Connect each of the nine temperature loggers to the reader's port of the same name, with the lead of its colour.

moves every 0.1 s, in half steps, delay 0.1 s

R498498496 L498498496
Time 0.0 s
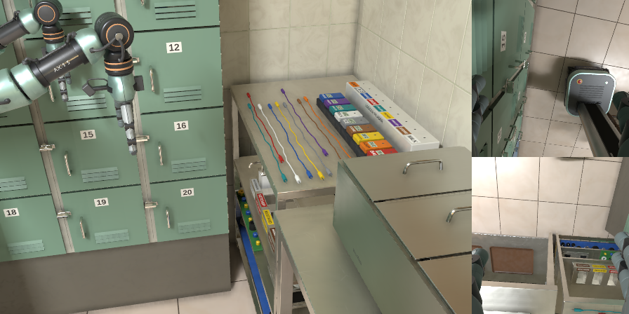C530 R437625499500600500470500595126t500425646i512574647m488574647e368589465 L365636603500600500529500404126t500575645i512426647m488426647e292605587

hold
hold
L498496499
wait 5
R497498498503502500500t500501500i500499500m500499500 L498504496
R500504497515508503500t500509500i500491500m500491500 L501534486497498498500
R500510493528518506500t500512500i500488500m500488500 L502570474495498496500
R499516482539530511500t500511500i500489500m500489500 L501602466495498494500
R491524476543542516500t500508499i500490499m500490499 L497622463496498492500
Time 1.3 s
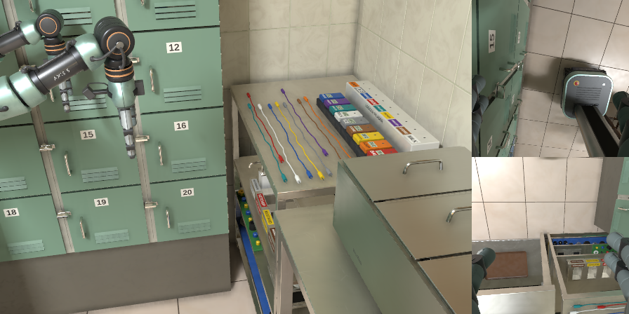C530 R437626499497599514480486597112t500435646i512564647m488564647e368592461 L366647600502600497530497405126t500575645i512426647m488426647e291608583

R477534471529560521500t500507500i500489500m500489500 L490636470498496493500
R464542471508572526500t500506500i500489500m500489500 L483638480502498494500
R465536479490568527500t500506500i500488500m500488500 L473644483504498495500
R475524487481554526500t500507500i500489497m500489497 L467640483505498496500
R488512493485532517500t500507500i500489493m500489493 L461640479508500496500
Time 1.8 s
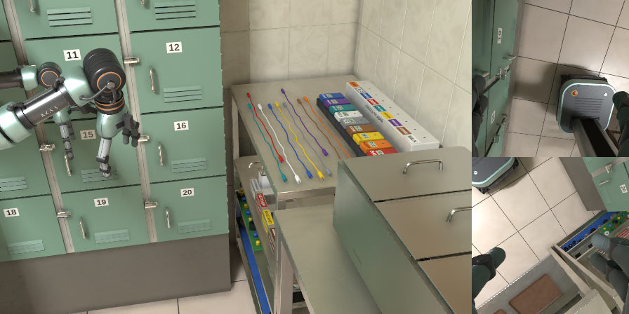C530 R430636493492595529539477589086t500445646i512548647m488548647e363603450 L362685593507600497532495406126t500575645i512426647m488426647e284616569

Rt500508500i500488487m500488487 L457636471508500496500
Rt500509497i500488486m500488486 L450628460508500496500
Rt500509494i500489490m500489490 L443622453508500496500
Rt500509490i500490495m500490495 L435616447507500498500
Rt500510488i500490499m500490499 L428614439507500498500
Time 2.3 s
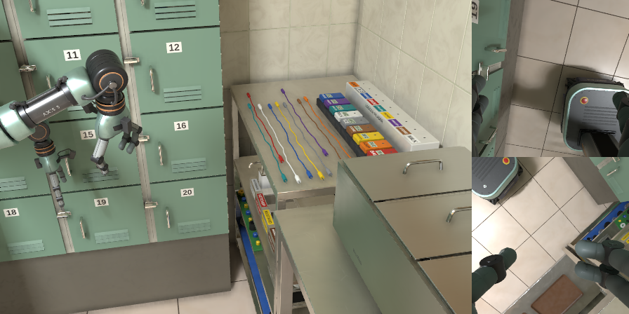C530 R429637492489596525548483586055t500458642i512529631m488529631e363602451 L349721584509600503532500405126t500575645i512426647m488426647e282620556

Rt500511489i500495500m500495500 L423604433505502496500
Rt500509493i500495500m500495500 L418592429505502496500
Rt500507497i500496500m500496500 L410580423505502496500
Rt500506499i500496500m500496500 L411568422504502495500
Rt500506500 L422550430501502496500
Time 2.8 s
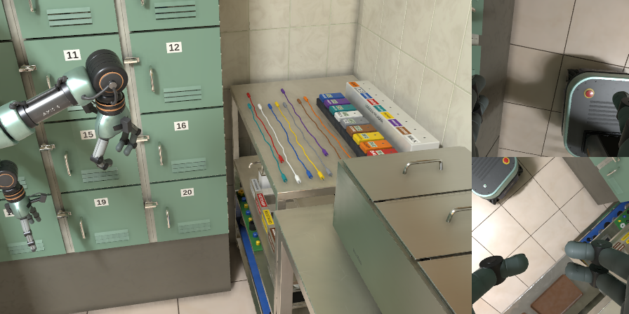C530 R429637492489596525548483586032t500472629i512520631m488520631e363602451 L326748564511599507530503405126t500575645i512426647m488426647e281622544

Rt500507500 L438534442500502497500
L462518467501502498500
Rt500502500
Rt500501499i500497499m500497499
Rt500502500i500499500m500499500 L500498500
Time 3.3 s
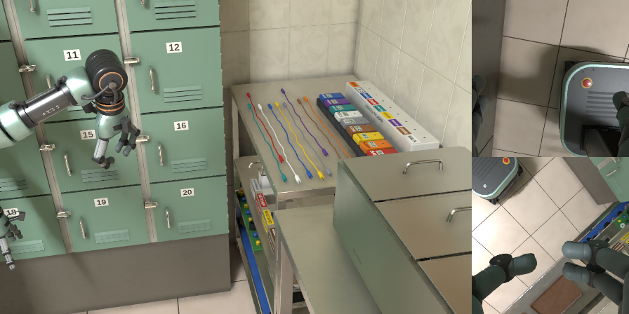C530 R429637492489596525548483586023t500479630i512519631m488519631e364602451 L315755555514599508529503404126t500575645i512426647m488426647e281623540

Rt500503499i500498499m500498499
Rt500501500i500501500m500501500
R495496496
R495496496
hold
hold
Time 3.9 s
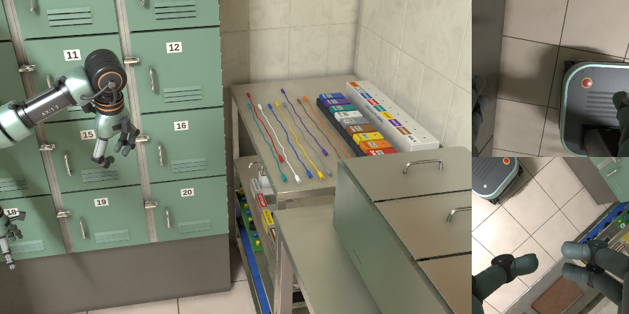C530 R429637492489596525548483586021t500480629i512518630m488518630e363602451 L315755555513599508529503404126t500575645i512426647m488426647e281623540

hold
R498508499e502508501 L498508499e497510500
R498522499e502522501 L498522499e497524500
R497528498e502530501 L498528499e497532500
R498522499e502524501 L500524500e498526499
hold
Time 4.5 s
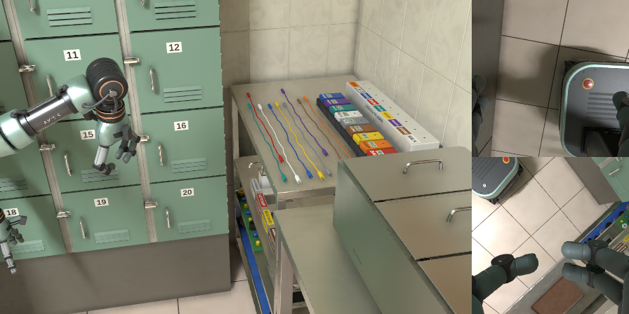C530 R429642492489596525548483586021t500480629i512518630m488518630e363607451 L315760555513599507529503404126t500575645i512426647m488426647e281627540

R498500499 L498500499
hold
hold
hold
hold
B503498503
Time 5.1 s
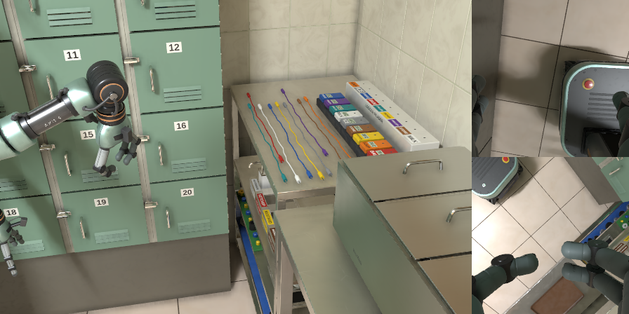C530 R429642492489596525548483586021t500480629i512518630m488518630e363608451 L315760555513599508529503404126t500575645i512426647m488426647e281628540

B509496508
B516493514
B522490518
B528487523
B534485528
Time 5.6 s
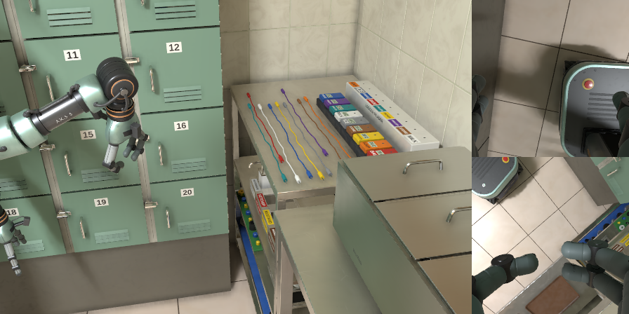C530 R434642497489596525545483588021t500480629i512518630m488518630e371608453 L319760555513599508533503406126t500575645i512426647m488426647e285628539

B539484533
B543482536
B547480540
B552478545
B556477548
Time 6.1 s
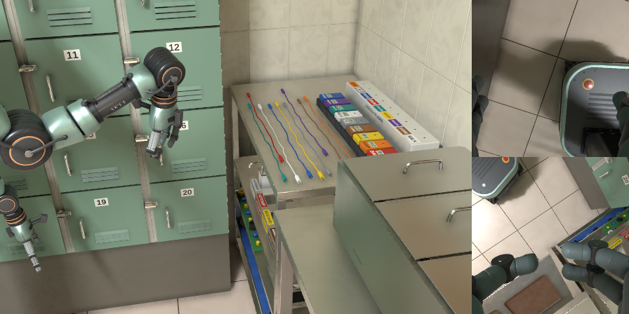C530 R455642514485596523533483593021t500480629i512518630m488518630e397608463 L332760557512599510544503410126t500575645i512426647m488426647e301628537

B560475551
B562475552
B563475553
B566473556
B568472557
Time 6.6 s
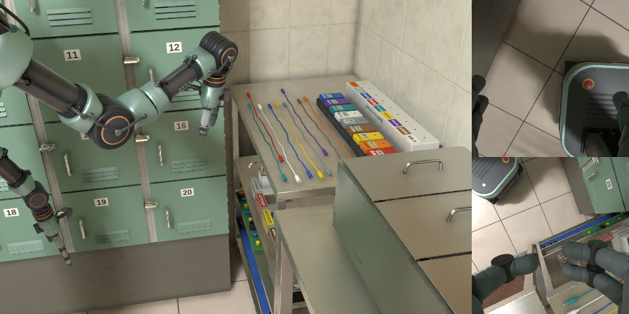C530 R480643545481596520515483597021t500480629i512518630m488518630e432608483 L351760563510599512561504421126t500575645i512426647m488426647e324628537

B567473557
B566474556
B567473556
B565473554
B563474554
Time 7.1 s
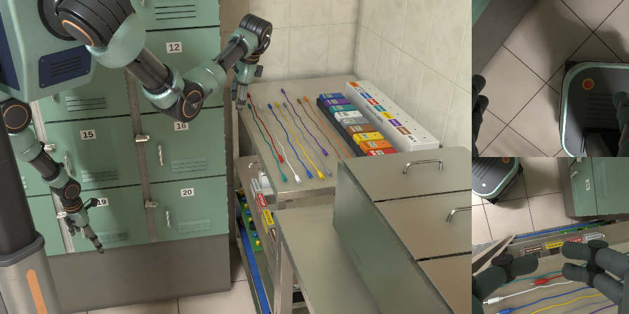C530 R500643584477596515493483598021t500480629i512518630m488518630e467608514 L370760575507599514576503436126t500575645i512426647m488426647e349628543

B559476551
B557477549
B553478545
B550479542
B545481538
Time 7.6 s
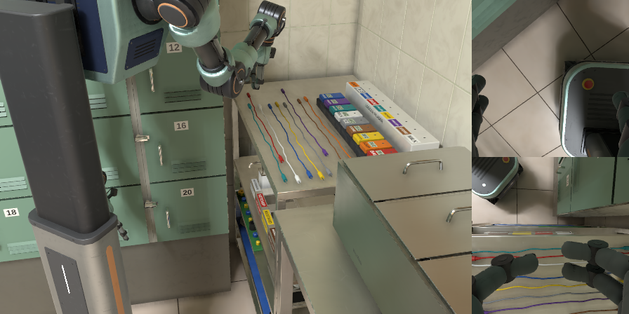C530 R510643622475596511475483595021t500480629i512518630m488518630e491608547 L385760588504599515587503451126t500575645i512426647m488426647e370628553

B539483534
B535485530
B530487526
B524489520
B518492515
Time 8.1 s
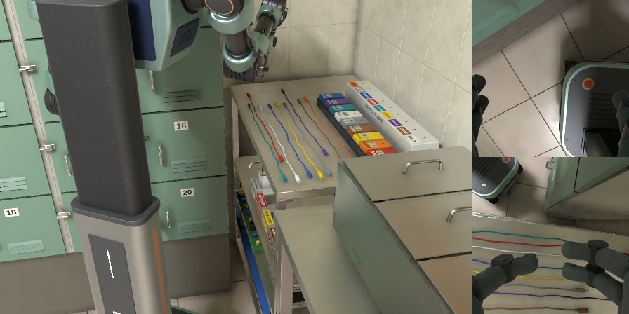C530 R513643647474596507463483591021t500480629i512518630m488518630e503608570 L393760598502599515593503463126t500575645i512426647m488426647e382628561

B511495510
B505497505
hold
hold
hold
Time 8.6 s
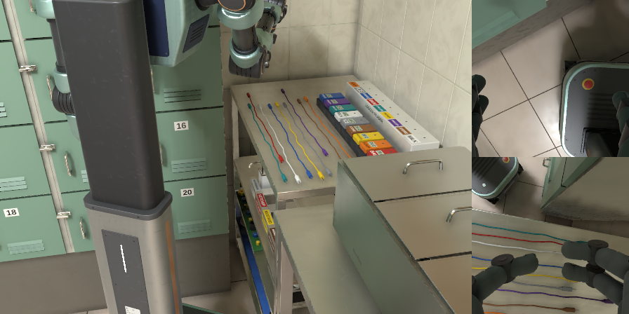C530 R513643654473596507460483590021t500480629i512518630m488518630e506608577 L395760601502599515594503466126t500575645i512426647m488426647e386628564

hold
hold
hold
hold
hold
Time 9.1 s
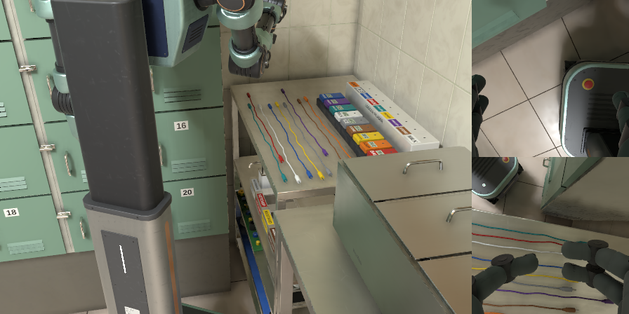C530 R513643654473596507460483590021t500480629i512518630m488518630e506608577 L395760601502599515594503466126t500575645i512426647m488426647e386628564

hold
R517502477504516505500
R538506456506534512500
R558508431505548514500
R569506414502554511500
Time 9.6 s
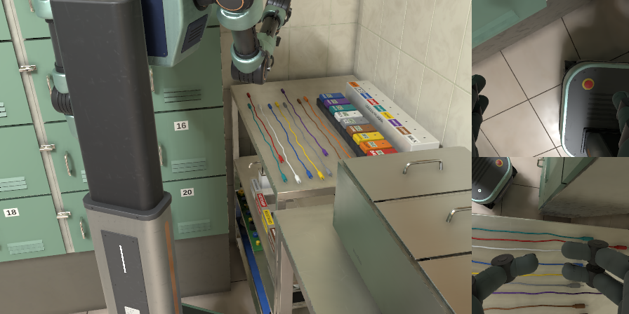C530 R516643650471595512472479594021t500480629i512518630m488518630e510613571 L394760601502599515594503466126t500575645i512426647m488426647e386628564

R575506401497554508500
R577506395490550503500
R576506397483546500500
R579506397478544496500
R580504398476540492500
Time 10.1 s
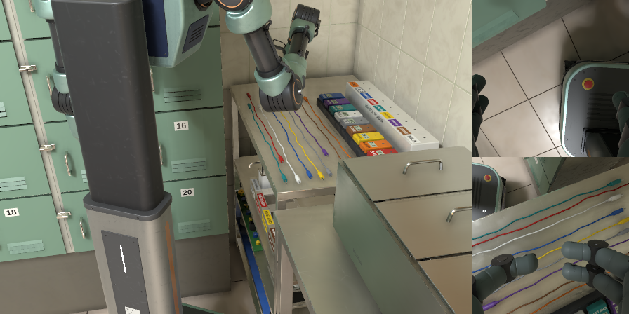C530 R537645624475595521520484597021t500480629i512518630m488518630e529621542 L395760601502599515594503466126t500575645i512426647m488426647e386628564

R579504399474538488500
R579504399472538487500
R576506400472540487500
R576514400471542486500
R578524401472544484500
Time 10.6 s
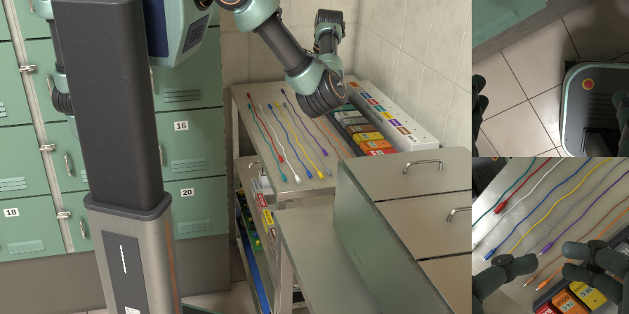C530 R559647597490599504554502584021t500480629i512518630m488518630e550611519 L395760601502599515594503466126t500575645i512426647m488426647e386628564

R574540406476548485500
R569556409481552486500
R554578423491558488500
R541594438501560488500
R528590456509556492500
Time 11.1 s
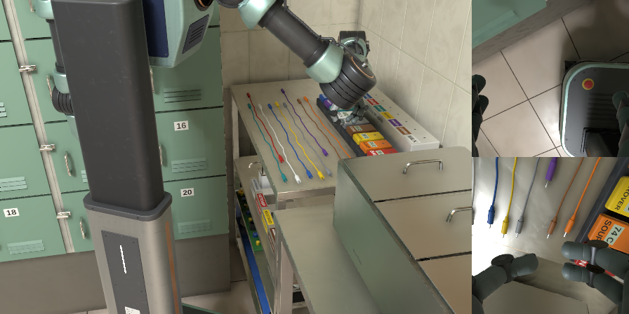C530 R579661572500599487587507548021t500480629i512518630m488518630e559598503 L395760601502599515594503466126t500575645i512426647m488426647e386628564

R517576470512546494500
R506540485508526496500
R499512494
R497498500501500498500
hold
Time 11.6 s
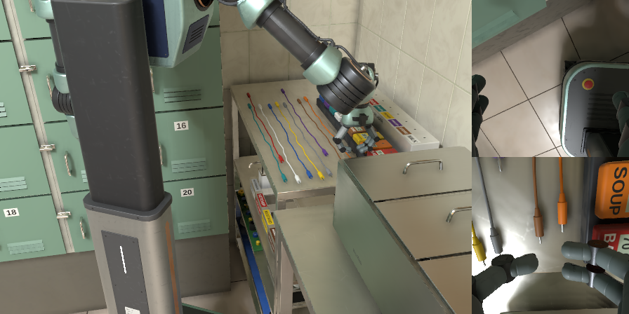C530 R584677565501600493599501517021t500480629i512518630m488518630e557598497 L395760601502599515594503466126t500575645i512426647m488426647e386628564

R496500502501500498500
R488514509503500490500
R481530519504500481500
R476536522504500478500
R476536522504500478500
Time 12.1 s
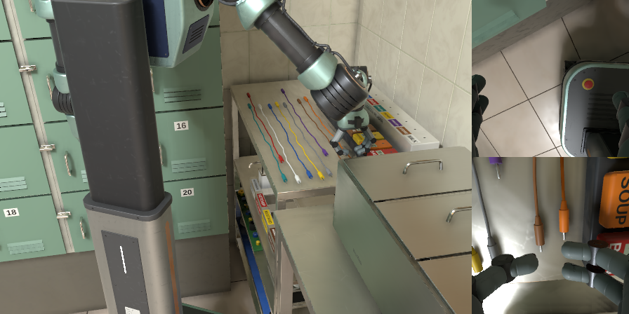C530 R582682568510599495598491517021t500480629i512518630m488518630e549607498 L395760601502599515594504466126t500575645i512426647m488426647e386628564

R485532514502500484500
R494526505
R498520499
R500512497
hold
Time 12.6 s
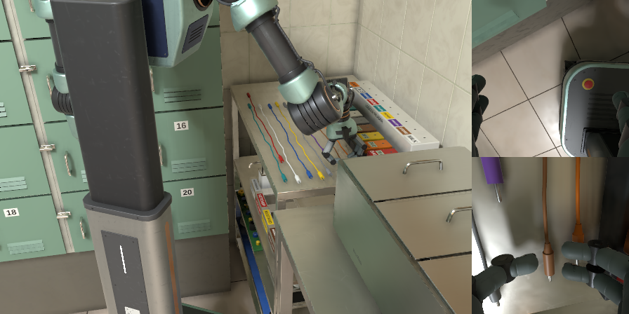C530 R579689571519598496597482517021t500480629i512518630m488518630e542613501 L395760601502599515594503466126t500575645i512426647m488426647e386628564

hold
Rt500504500i500496500m500496500
Rt500505500
R498500499i500496500m500496500
Rt500504500i500495500m500495500
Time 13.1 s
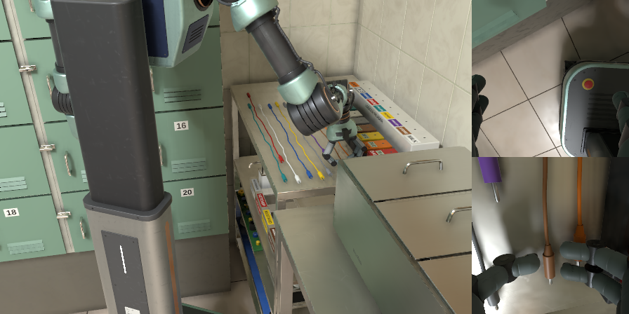C530 R579690571519598496597482517016t500483629i512516630m488516630e541613501 L395760601502599515594503466126t500575645i512426647m488426647e386628564

hold
Rt500503500i500495500m500495500
Rt500503500i500495500m500495500
Rt500504500i500495500m500495500
Rt500499500i500495500m500500501
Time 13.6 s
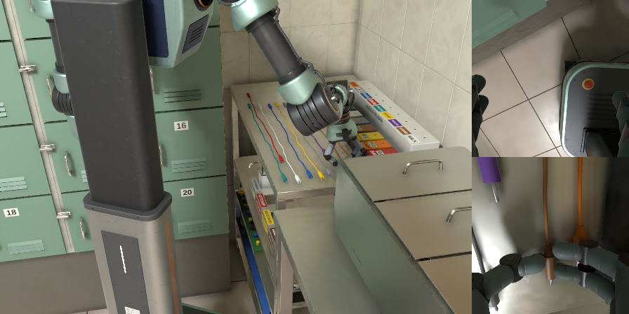C530 R579690571519598496597482517005t500487629i512510630m488510630e541613501 L395760601502599515594503466126t500575645i512426647m488426647e386628564

R498498499t500500499i500501500m500499499
Rt500503498i500499499m500497498
hold
Ri500498499m500497499
hold
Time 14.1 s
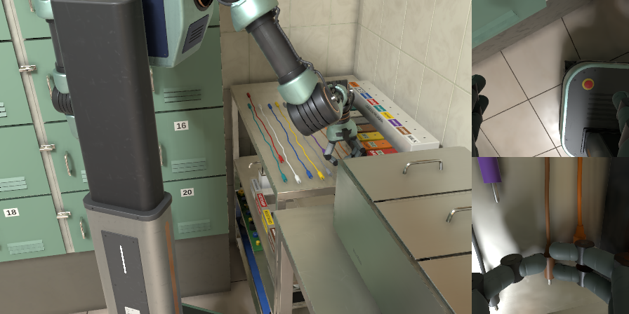C530 R579690571519598496597482517003t500488629i512507630m488509631e541613501 L395760601502599515594503466126t500575645i512426647m488426647e386628564

R498500499
R498502499t500502499m500497499
Rt500502499
hold
hold
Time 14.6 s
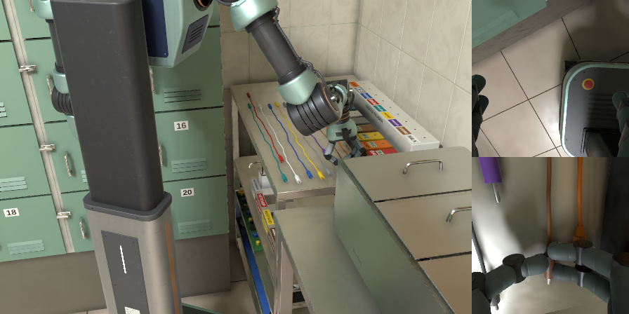C530 R579690571519598496597482517000t500490628i512506629m488508630e541613501 L395760601502599515594503466126t500575645i512426647m488426647e386628564

R490502497
R480502497
R475502497i500499500m500498500
R478500496t500501500
R484500495t500498501i500502501m500503502
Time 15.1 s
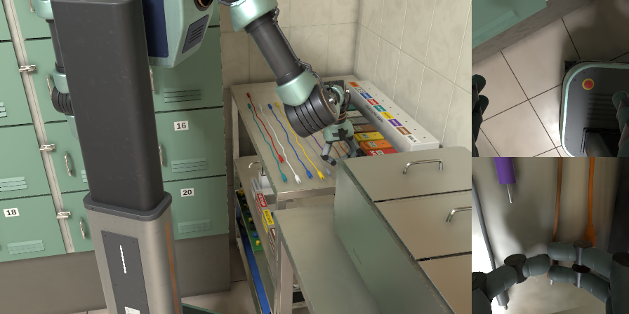C530 R576690571519598496597482517000t500491627i512505629m488505628e539614500 L395760601502599515594503466126t500575645i512426647m488426647e386628564

R492500497t500493502i500508501m500508502
Rt500490502i500512501m500512502
Rm500512502
Rm500510501
Rm500507501
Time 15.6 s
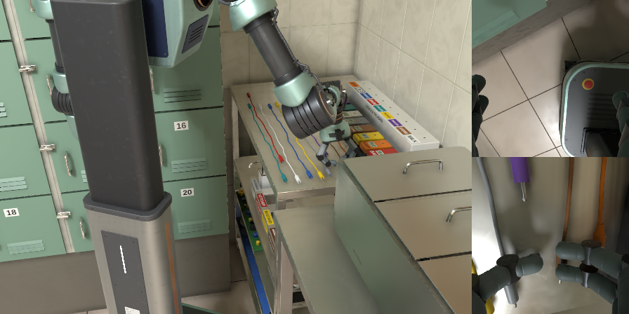C530 R574690570519598496597482517016t500483629i512515630m488515630e538614499 L395760601502599515594503466126t500575645i512426647m488426647e386628564

Rm500505501
R500500500500500503500i500501500
R500500500500502510500m500502502
R503502500497506518500
R503504500496510522500m500501502
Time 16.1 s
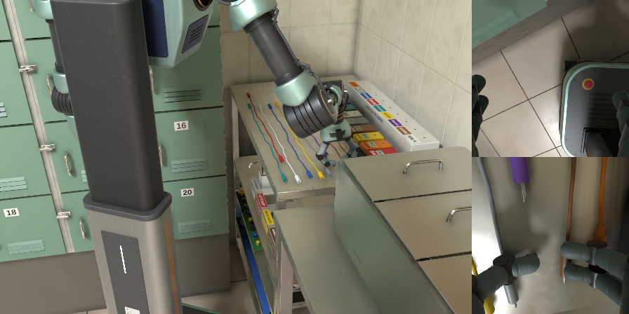C530 R574690570516599496598485516020t500481629i512517631m488520630e540614500 L395760601502599515594503466126t500575645i512426647m488426647e386628564

R503506500498510523500t500504500i500496500m500499502
Rt500505500i500495500m500497502
R500508497i500496501m500497502
R498510496t500503500i500496501m500498502
Rt500503500i500497501m500498503
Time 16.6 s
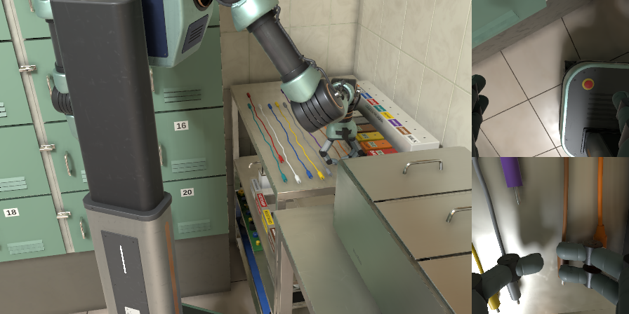C530 R575690571502600494599498511010t500486630i512512629m488513628e544612503 L395760601502599515594503466126t500575645i512426647m488426647e386628564

Rt500503500i500497501m500498503
Rt500504500i500497502m500499503
Rt500504500i500497502m500499504
Rt500504500i500497502m500499504
Rt500504500i500497502m500499504
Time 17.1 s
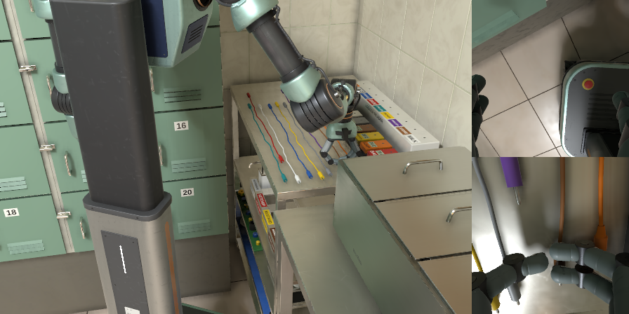C530 R575690571502600494599498511000t500490630i512507629m488507627e544612503 L394760601502599515594503466126t500575645i512426647m488426647e386628564

Rt500504500m500499504
R498508496499500502500t500501499i500502502m500503503
Rt500502498i500501501m500503503
Rt500503498m500502502
Ri500500501
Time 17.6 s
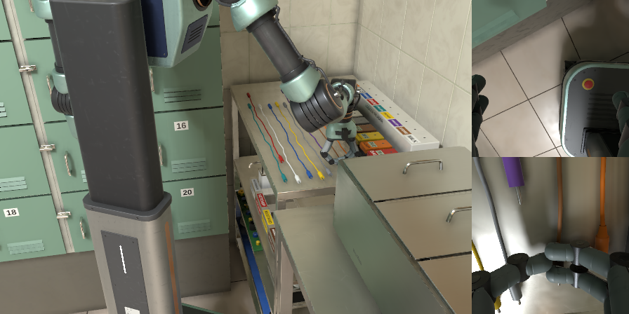C530 R574690570502600494599499511000t500493630i512503629m488503627e544612503 L394760601502599515594503466126t500575645i512426647m488426647e386628564

Rt500502499m500502503
hold
Rt500501499i500502501m500503503
Rt500495500i500507502m500508504
Rt500489500i500513502m500514504
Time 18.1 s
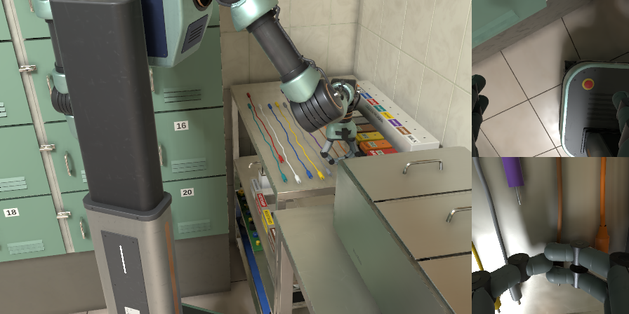C530 R575690570502600494599499511000t500493629i512504628m488503627e544612503 L394760601502599515594503466126t500575645i512426647m488426647e386628564

Rt500487501i500515502m500515504
Rt500491500i500515502m500515504
Ri500512503m500513505
Ri500510503m500512505
Ri500508503m500510505
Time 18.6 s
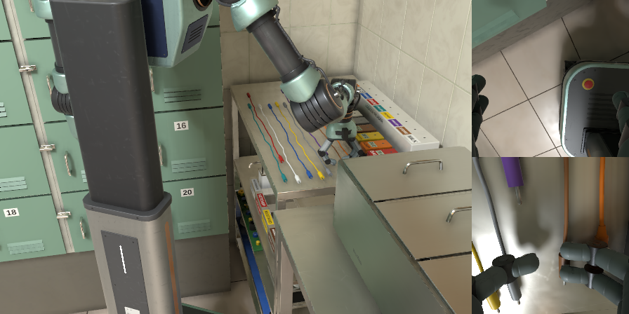C530 R575690570502600494599499511020t500481629i512518629m488517628e544612503 L394760601502599515594503466126t500575645i512426647m488426647e386628564

Rm500508505
Ri500505503m500507506
Rm500505506
Ri500503503m500504506
R498508496i500502503
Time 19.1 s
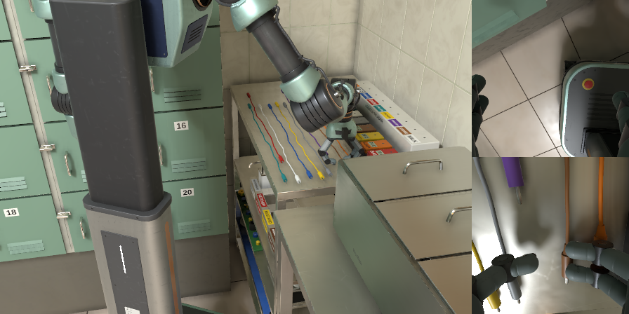C530 R575690571502600494599498511024t500480629i512522630m488521629e544612503 L394760601502599515594503466126t500575645i512426647m488426647e386628564

R498502496i500501503m500503506
R502490491i500500502m500503506
R502470484i500499501m500502505
R502448477i500497499
R503434470i500497498m500496497
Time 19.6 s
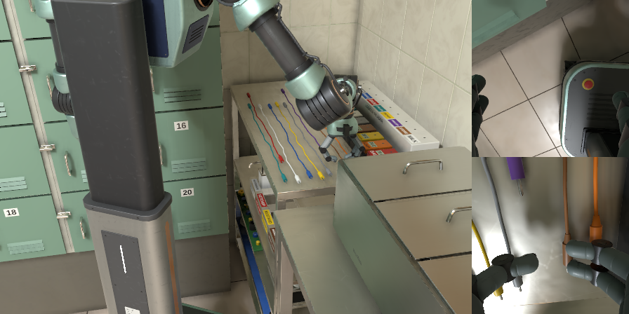C530 R575685569502600494599499511025t500480629i512522633m488524635e546610501 L395760601502599515594503466126t500575645i512426647m488426647e386628564

R499444474i500497498m500495495
R497472488
hold
hold
hold
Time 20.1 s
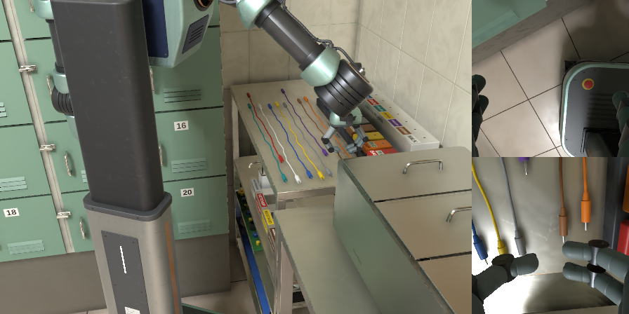C530 R575677565501600494599499511021t500480629i512519631m488519631e555598494 L395760601502599515594503466126t500575645i512426647m488426647e386628564

hold
hold
hold
R497498500
hold
hold
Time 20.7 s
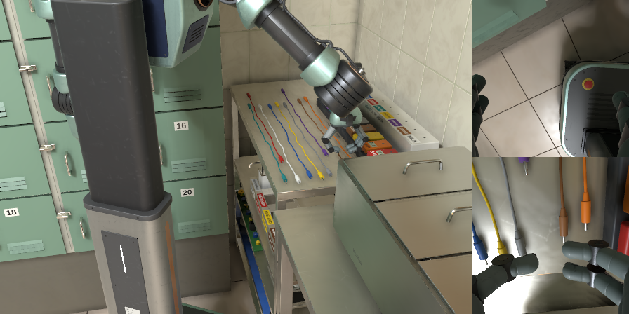C530 R575677565501600493599499511021t500480629i512519631m488519631e555599494 L395760601502599515594503466126t500575645i512426647m488426647e386628564

hold
R506518509502500491500
R512538521501498481500
R514544525501498478500
R514542525501498478500
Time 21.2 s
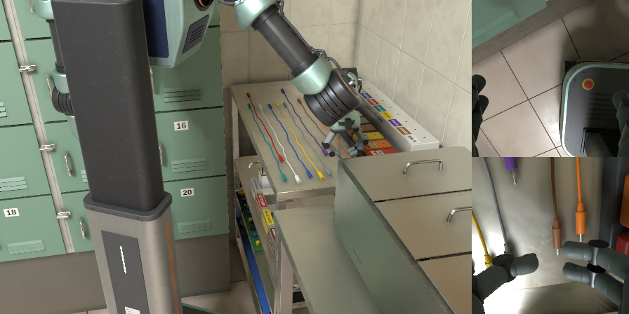C530 R577682568510599494599491511021t500480629i512519631m488519631e550605496 L395760601502599515594503466126t500575645i512426647m488426647e386628564

R507534515501498486500
R499526504
R498516499
R500510497t500502500i500496500m500496500
R500504497t500503500i500495500m500495500
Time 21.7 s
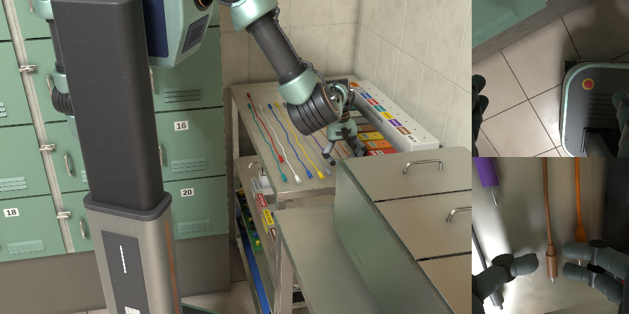C530 R579690571517598495598483512021t500481629i512518631m488518631e541614502 L395760601502599515594503466126t500575645i512426647m488426647e386628564

R498502499t500503500i500495500m500495500
R497502498t500504500i500495500m500495500
Ri500495500m500495500
R498500499t500504500i500495500m500495500
R498500499t500504500i500495500m500495500
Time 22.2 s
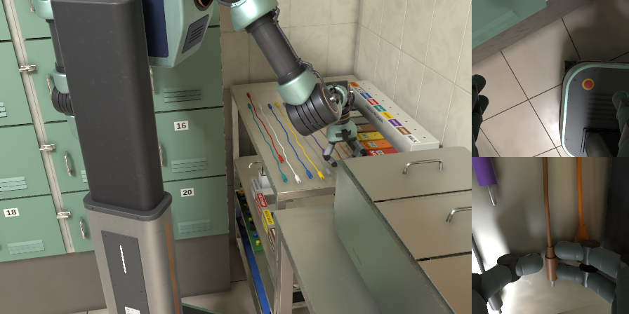C530 R579691571518598495598483512009t500485630i512511631m488512631e541614502 L395760601502599515594503466126t500575645i512426647m488426647e386628564

R498500499t500504500i500495500m500501500
Rt500499500i500495500m500501500
Rt500502498i500498498m500497498
Rt500504497i500496497m500494498
Rt500504498i500498498m500495499
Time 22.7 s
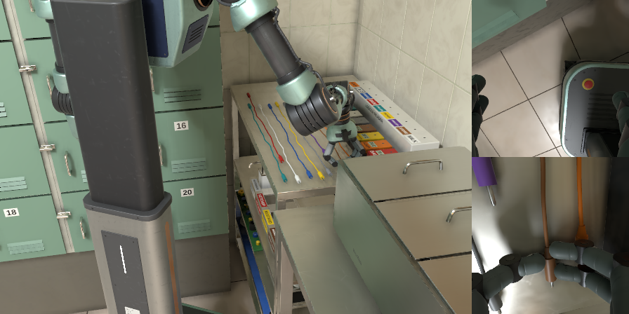C530 R579691571518598495598483512005t500487629i512507631m488510630e541614502 L395760601502599515594503466126t500575645i512426647m488426647e386628564

Rt500504498i500497498
Rt500505498m500495498
R498492499t500505497i500496498
R498486499t500506497m500494497
R499476502
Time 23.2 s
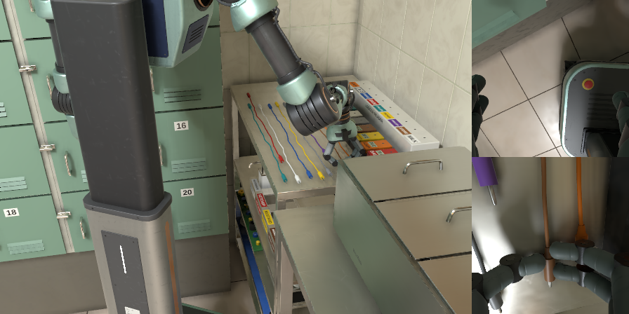C530 R579690571517598495598483512005t500487630i512508631m488510631e541613502 L395760601502599515594503466126t500575645i512426647m488426647e386628564

R498470503504500501500t500507496i500495497
R498472506513506510500
R498474509523512519500t500508495i500494496m500493496
R500472510533518527500
R500468513536522532500
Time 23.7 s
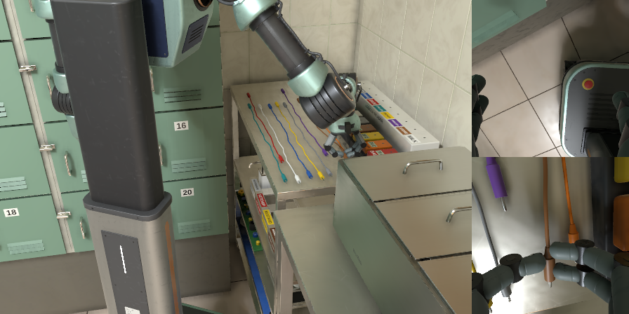C530 R579683573506599509600494502005t500487630i512507631m488510631e551603495 L395760601502599515594503466126t500575645i512426647m488426647e386628564

R499462514537524535500t500509494i500493496m500492495
R498460516535524536500
R497460520535526533500
R498456526535528531500
R504454535539530524500
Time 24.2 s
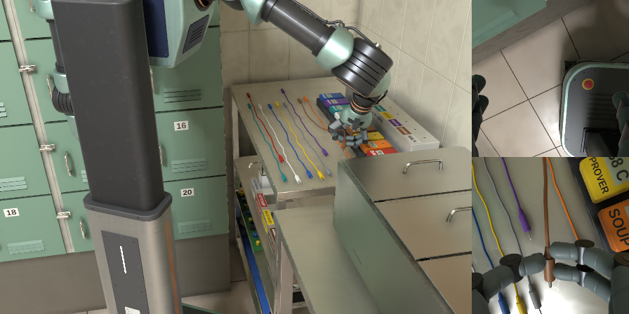C530 R578674578483591539596524484005t500487630i512507631m488510631e563586490 L395760601502599515594503466126t500575645i512426647m488426647e386628564

R512456544544532515500
R519462549545534503500
R524464552548534493500
R526466552546536484500
R526466549543536479500
